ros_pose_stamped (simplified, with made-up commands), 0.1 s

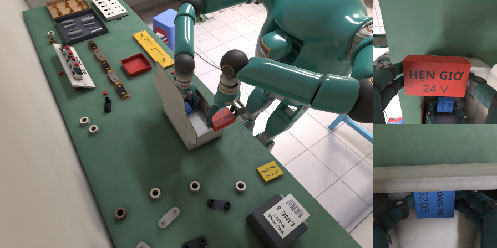R 517 -61 20, 1 0 -100, -100 -2 -1, 54, tips 0 -37 145, 12 35 147, -12 35 147. L 470 127 142, 1 -1 -100, 100 0 1, 80, tips 0 50 145, 12 -47 147, -12 -47 147. Base. Camera 792 466 751, -27 -51 -82, -88 48 -1
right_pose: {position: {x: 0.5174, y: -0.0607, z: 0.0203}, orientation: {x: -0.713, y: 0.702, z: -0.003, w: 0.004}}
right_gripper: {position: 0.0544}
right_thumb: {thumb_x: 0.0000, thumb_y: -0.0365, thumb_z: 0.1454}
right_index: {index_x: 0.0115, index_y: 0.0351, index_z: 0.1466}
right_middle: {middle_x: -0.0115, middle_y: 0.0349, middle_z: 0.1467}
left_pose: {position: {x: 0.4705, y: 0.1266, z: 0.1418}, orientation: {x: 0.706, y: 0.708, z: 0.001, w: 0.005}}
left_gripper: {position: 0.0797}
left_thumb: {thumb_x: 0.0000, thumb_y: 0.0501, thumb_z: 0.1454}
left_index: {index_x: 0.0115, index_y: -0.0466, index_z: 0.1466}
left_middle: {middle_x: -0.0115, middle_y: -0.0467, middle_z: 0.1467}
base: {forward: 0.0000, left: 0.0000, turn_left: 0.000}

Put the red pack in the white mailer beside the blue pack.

right_pose: {position: {x: 0.5173, y: -0.0607, z: 0.0204}, orientation: {x: -0.713, y: 0.701, z: -0.003, w: 0.004}}
right_gripper: {position: 0.0619}
right_thumb: {thumb_x: 0.0000, thumb_y: -0.0410, thumb_z: 0.1454}
right_index: {index_x: 0.0115, index_y: 0.0395, index_z: 0.1466}
right_middle: {middle_x: -0.0115, middle_y: 0.0394, middle_z: 0.1467}
left_pose: {position: {x: 0.4704, y: 0.1265, z: 0.1422}, orientation: {x: 0.706, y: 0.708, z: 0.001, w: 0.005}}
left_gripper: {position: 0.0648}
left_thumb: {thumb_x: 0.0000, thumb_y: 0.0389, thumb_z: 0.1453}
left_index: {index_x: 0.0115, index_y: -0.0375, index_z: 0.1464}
left_middle: {middle_x: -0.0115, middle_y: -0.0386, middle_z: 0.1465}
base: {forward: 0.0000, left: 0.0001, turn_left: 0.000}
